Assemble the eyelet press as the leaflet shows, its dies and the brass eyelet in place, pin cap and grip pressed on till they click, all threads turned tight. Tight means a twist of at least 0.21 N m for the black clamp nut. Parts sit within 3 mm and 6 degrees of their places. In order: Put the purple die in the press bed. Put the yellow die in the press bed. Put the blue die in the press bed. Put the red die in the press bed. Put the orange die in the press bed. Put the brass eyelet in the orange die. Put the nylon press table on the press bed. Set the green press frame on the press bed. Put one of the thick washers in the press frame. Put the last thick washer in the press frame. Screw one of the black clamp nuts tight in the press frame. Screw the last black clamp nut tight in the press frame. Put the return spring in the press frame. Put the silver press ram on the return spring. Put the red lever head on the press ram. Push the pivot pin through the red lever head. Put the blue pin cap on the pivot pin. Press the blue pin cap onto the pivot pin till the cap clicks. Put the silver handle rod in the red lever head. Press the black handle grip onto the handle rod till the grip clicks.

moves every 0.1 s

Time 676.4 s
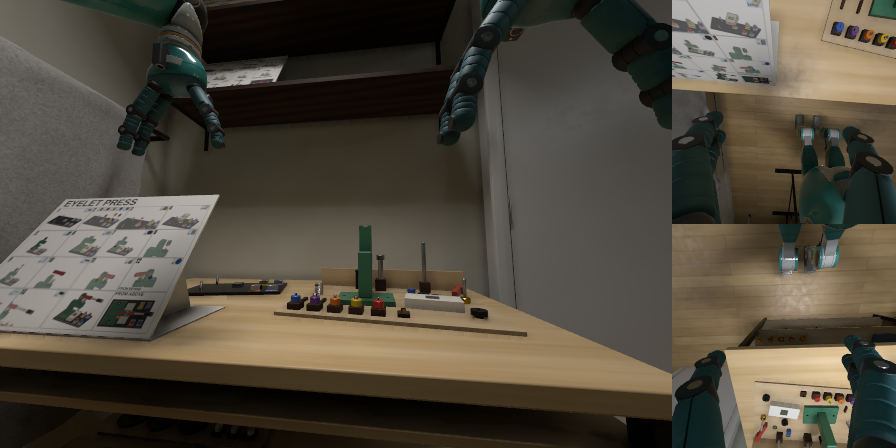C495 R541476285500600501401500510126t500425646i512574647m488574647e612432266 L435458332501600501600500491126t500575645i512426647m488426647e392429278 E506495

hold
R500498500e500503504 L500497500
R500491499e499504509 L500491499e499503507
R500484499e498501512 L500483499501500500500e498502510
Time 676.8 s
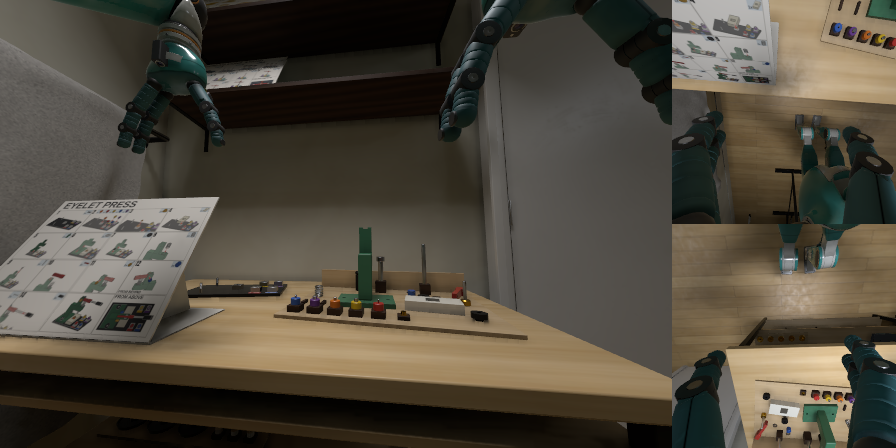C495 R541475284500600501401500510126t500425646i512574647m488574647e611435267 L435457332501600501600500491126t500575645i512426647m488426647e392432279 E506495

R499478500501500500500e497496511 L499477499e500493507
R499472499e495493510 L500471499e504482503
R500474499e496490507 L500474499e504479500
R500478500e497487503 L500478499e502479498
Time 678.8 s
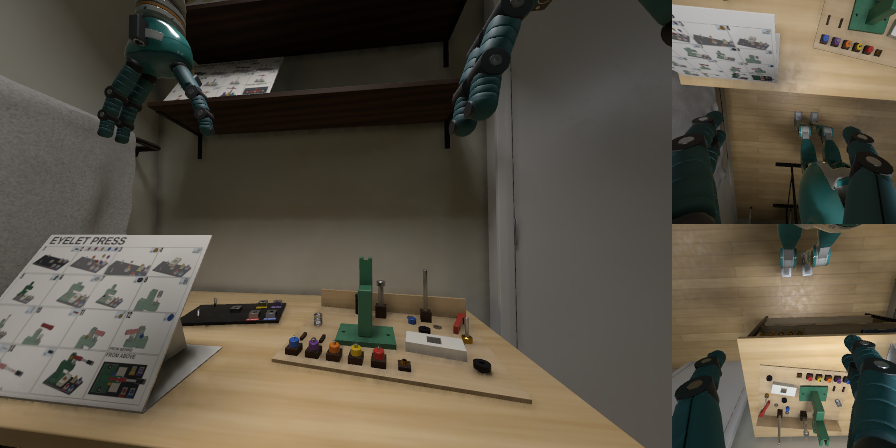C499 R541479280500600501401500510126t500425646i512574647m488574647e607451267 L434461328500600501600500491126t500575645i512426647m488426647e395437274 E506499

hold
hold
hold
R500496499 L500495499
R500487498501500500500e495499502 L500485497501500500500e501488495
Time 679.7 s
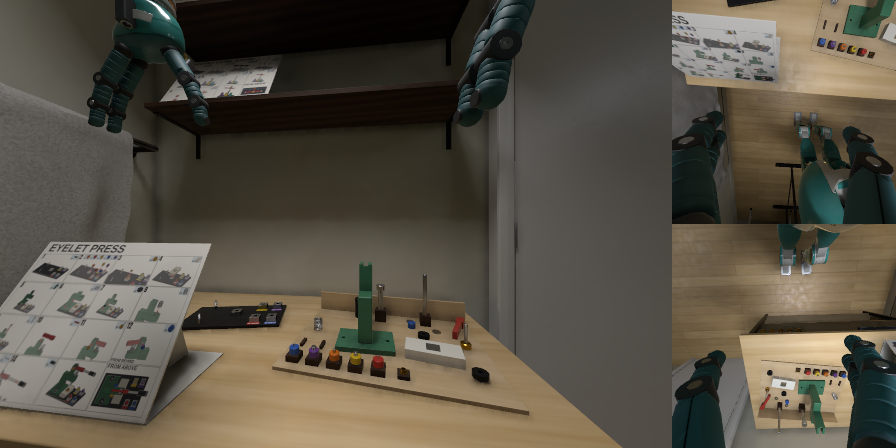C500 R541480279500600502401500510126t500425646i512574647m488574647e605457265 L434462326501600502600499491126t500575645i512426647m488426647e397439271 E506500

Le501502502
hold
hold
R500499498500500500500 L500499498
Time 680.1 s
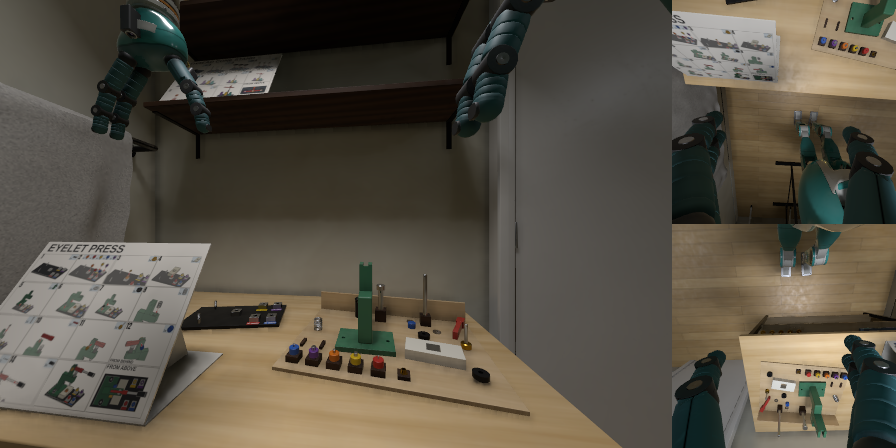C500 R541481280500600501401500510126t500425646i512574647m488574647e605457265 L434463327501600501600499491126t500575645i512426647m488426647e397439271 E506500

R503501499t500505500i500495500m500495500
R510503499e511494489
R519506496e522490478
R530509493t500504500i500496500m500496500e532490466
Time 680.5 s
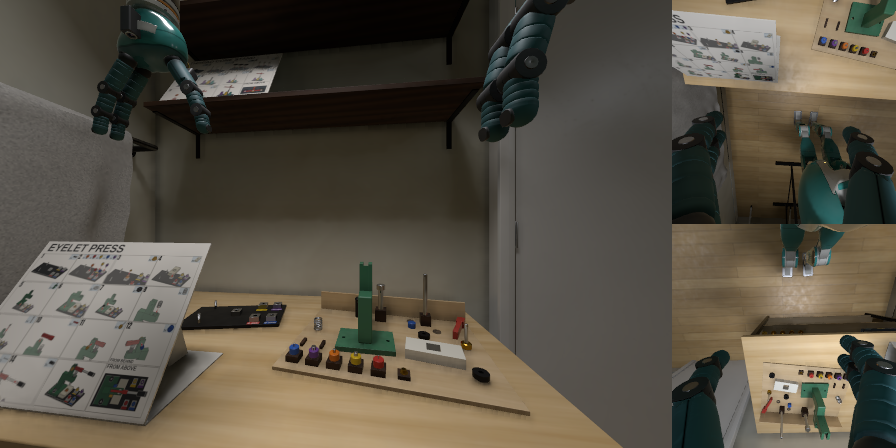C500 R545482279500600501401500510122t500430646i512569647m488569647e610455260 L434463327501600501600499491126t500575645i512426647m488426647e397439271 E506500

R538512492i500496500m500496500e535490457
R541513492t500503500i500496500m500496500e534489451
R541514492t500503500i500496500m500496500e530496453
R540514492t500503500i500496500m500496500e525502457
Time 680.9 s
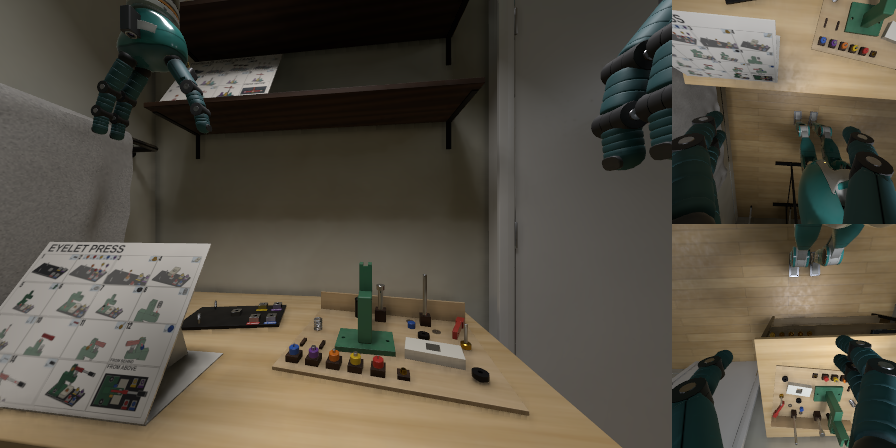C500 R562488275500600501401500510113t500434646i512564647m488564647e624452241 L434463327501600501600499491126t500575645i512426647m488426647e397439272 E506500

R535511493t500503500i500496500m500496500
R527509495500500500500t500503500i500496500m500496500
R516505497t500503500i500496500m500496500
Rt500503500i500496500m500496500
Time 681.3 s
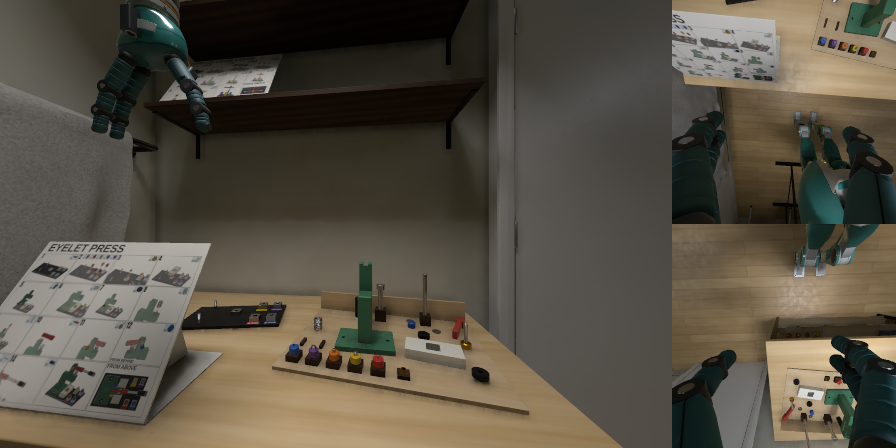C500 R574492273500600501401500510104t500438646i512559647m488559647e630453228 L434463327501600501600499491126t500575645i512426647m488426647e397439272 E506500

Rt500503500i500496500m500496500
Rt500503500i500496500m500496500 L500500500
Rt500503500i500496500m500496500
Rt500503500i500496500m500496500
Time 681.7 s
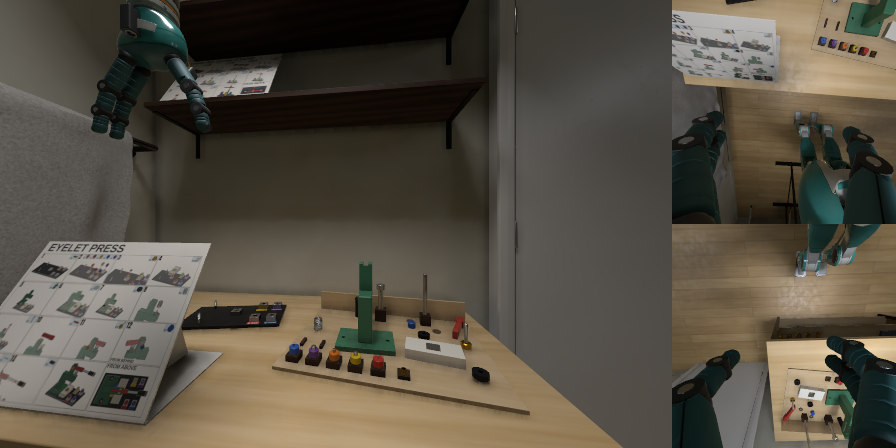C500 R574492273500600501401500510095t500442646i512554647m488554647e631453228 L434463327501600501600499491126t500575645i512426647m488426647e397439272 E506500

Rt500503500i500496500m500496500
R500500500t500504500i500496500m500496500
Ri500496500m500496500 B501501498
Rt500504500i500496500m500496500 B502505491
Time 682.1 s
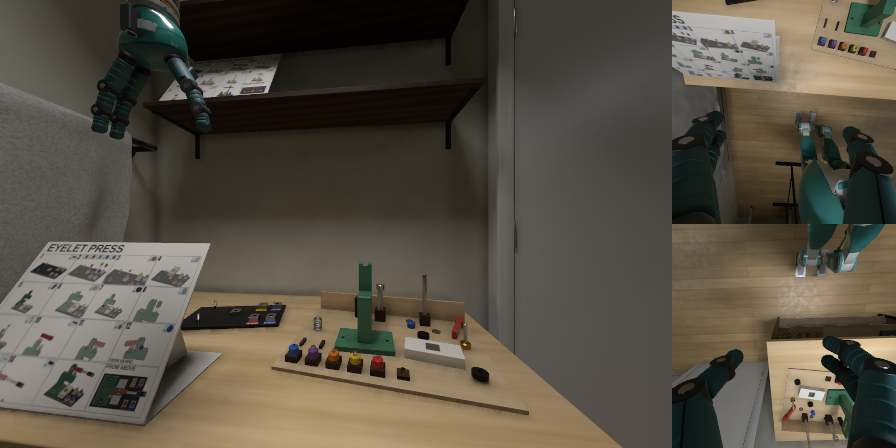C500 R574492273500600501401500510087t500446646i512549647m488549647e630453229 L434463327501600501600500491126t500575645i512426647m488426647e397439271 E506500

Rt500504500i500496500m500496500 B505510482
Rt500504500i500496500m500496500 B508515473
Rt500504500i500496500m500496500 B511519466
Rt500504500i500495500m500495500 B513523458
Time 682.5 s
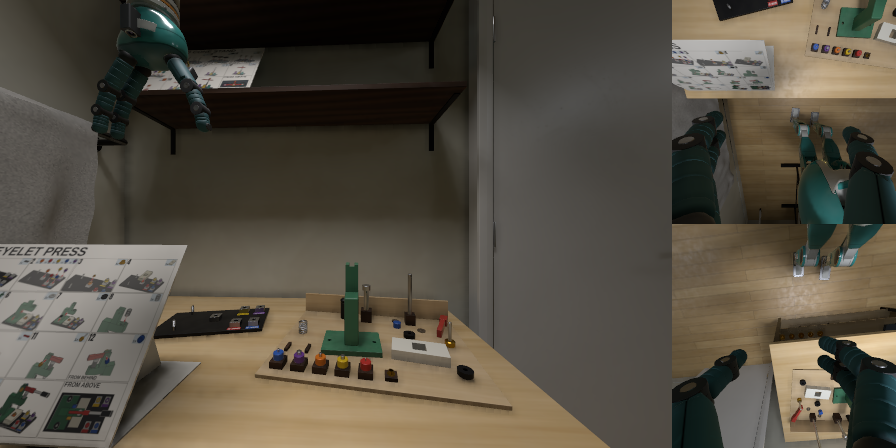C500 R574492273500600501401500510078t500450646i512545647m488545647e631453230 L434463327501600501600500491126t500575645i512426647m488426647e397439269 E506500

B515527451
Rt500504500i500495500m500495500 B516530445
Ri500495500m500495500 B518532440
Rt500503500i500495500m500495500 B520534437
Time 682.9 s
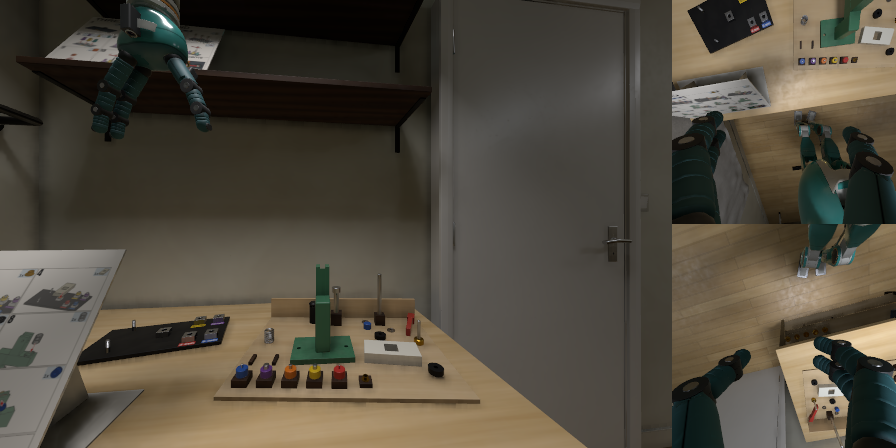C500 R574492273500600501401500510068t500454646i512540647m488540647e632453230 L434463327501600501600500491126t500575645i512426647m488426647e397439268 E506500

Rt500503500i500495500m500495500 B521535434
Rt500504500i500495500m500495500 B521536433
Rt500504500i500495500m500495500 B521536432
Rt500504500i500495500m500495500 B521535434
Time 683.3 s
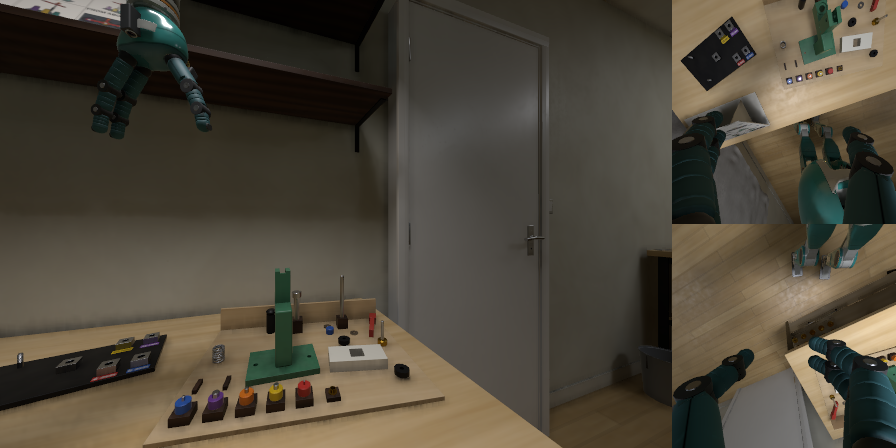C500 R574492273500600501401500510059t500458646i512534647m488534647e632453230 L434463327501600501600499491126t500575645i512426647m488426647e397439268 E506500

Rt500505500i500495500m500495500 B520534436
Rt500505500i500495500m500495500 B519533439
Rt500505500i500494500m500494500 B517530444
Rt500505500i500494500m500494500 B515527449
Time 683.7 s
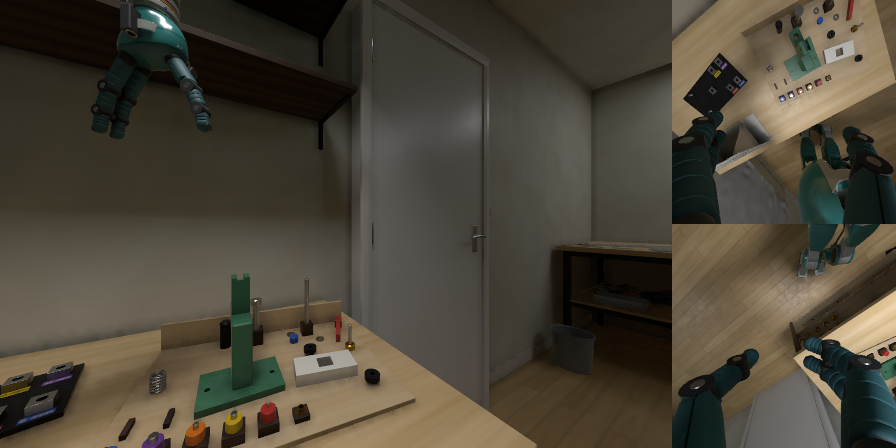C500 R574492273500600501401500510048t500464646i512528647m488528647e632453230 L434463327501600501600499491126t500575645i512426647m488426647e397439269 E506500

Rt500506500i500494500m500494500 B513524455
Rt500506500i500494500m500494500 B511520463
Rt500506500i500494500m500494500 B509516471
Rt500506500i500494500m500494500 B506511480
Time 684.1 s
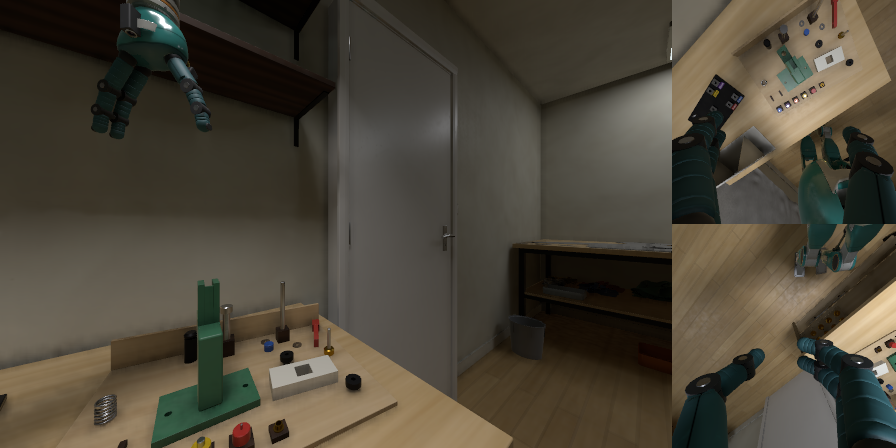C500 R574492273500600501401500510034t500471646i512521647m488521647e631453229 L434463327501600501600499491126t500575645i512426647m488426647e397439270 E506500

Rt500506500i500494500m500494500 B503507488
Rt500506500i500494500m500494500
Rt500506500i500494500m500494500
Rt500506500i500494500m500494500
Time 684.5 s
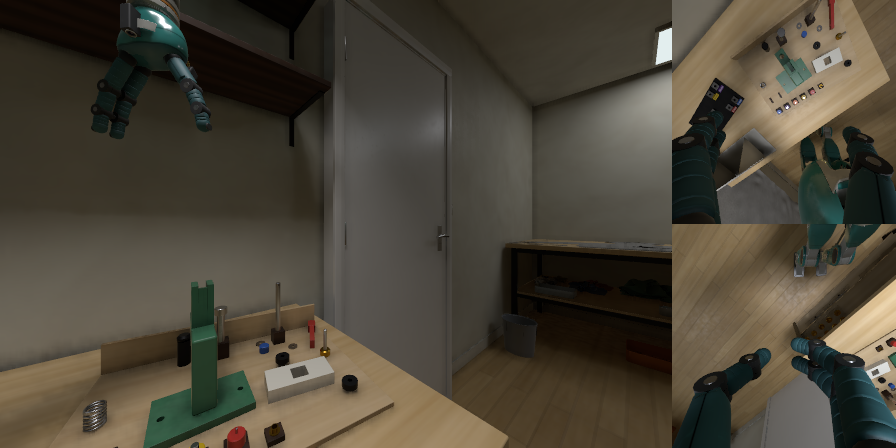C500 R574492273500600501401500510020t500478646i512515647m488515647e630453228 L434463327501600501600500491126t500575645i512426647m488426647e397439272 E506500

Rt500506500i500494500m500494500
Rt500506500i500494500m500494500
Rt500506499i500494499m500494499
Rt500506499i500494499m500494499
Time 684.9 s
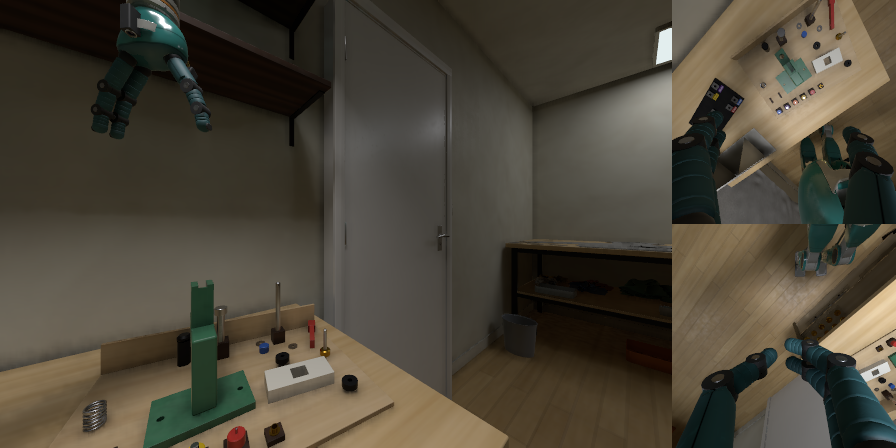C500 R574492273500600501401500510006t500485646i512508647m488508647e631453228 L434463327501600501600499491126t500575645i512426647m488426647e397439272 E506500

Rt500506500i500495500m500495500
Rt500505500i500497500m500497500
Rt500505500
Rt500505500 E506505
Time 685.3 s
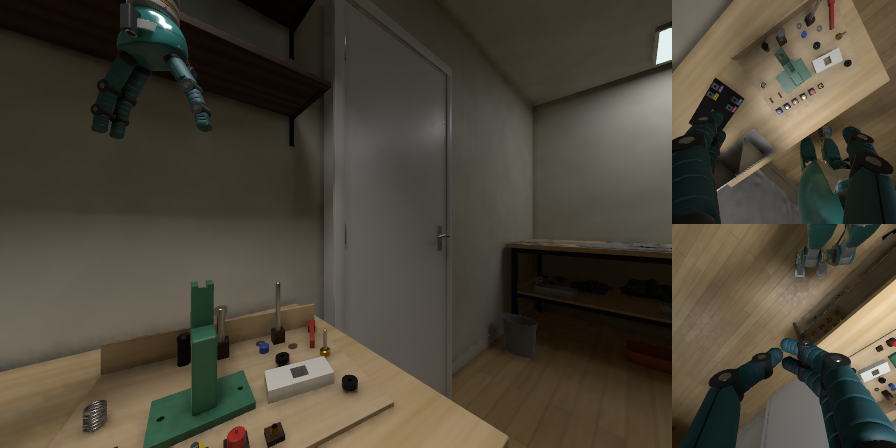C500 R574492273500600501401500510000t500491646i512505647m488505647e631453228 L434463327501600501600499491126t500575645i512426647m488426647e397439272 E506500

Rt500502499i500498499m500498499 E527523
Rt500502499i500497499m500497499 E558549
Rt500502499 E587573
Rt500502499 E601585
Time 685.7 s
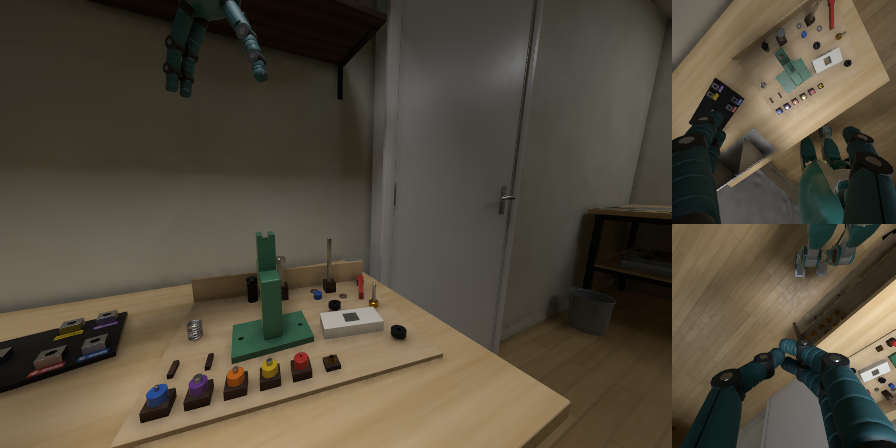C512 R584486252500600501406500535000t500493645i512503646m488503646e627447195 L462457339501600501594499467126t500575645i512426647m488426647e412433295 E520512

E594579
E567556
hold
hold
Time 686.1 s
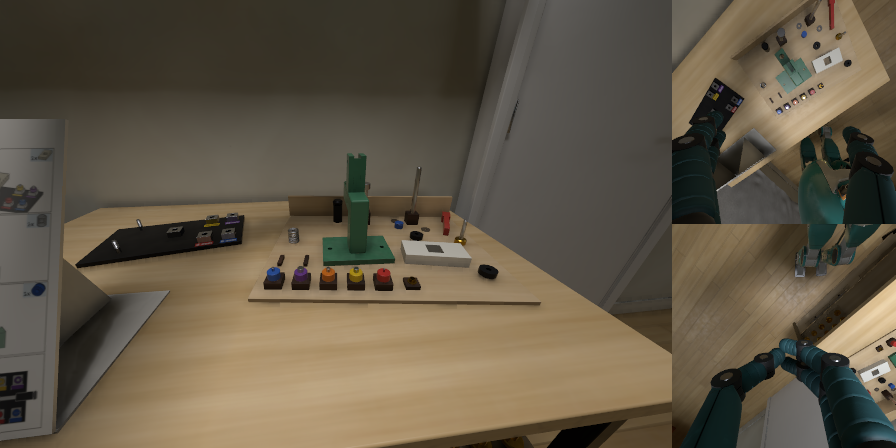C526 R589480228501600501420500560000t500493645i512503646m488503646e615441161 L496451346501600501581499442126t500575645i512426647m488426647e436427318 E536526

hold
hold
hold
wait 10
L494507501500501500500t500498500i500502500m500502500e491500499
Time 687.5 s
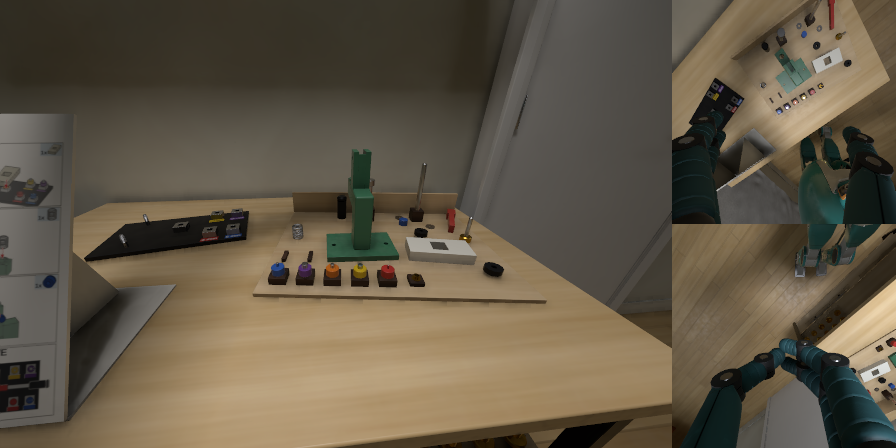C526 R589480228501600501420500560000t500493645i512503646m488503646e614441160 L497451346501600501580500441126t500575645i512426647m488426647e436427318 E537526

L486515503500503500500t500490500i500510500m500510500e480499497
L475525506500505500500t500488500i500512500m500512500e469502496
L466533508500507500500t500489500i500511500m500511500e462509496
L462538509500507500500t500492500i500511500m500511500
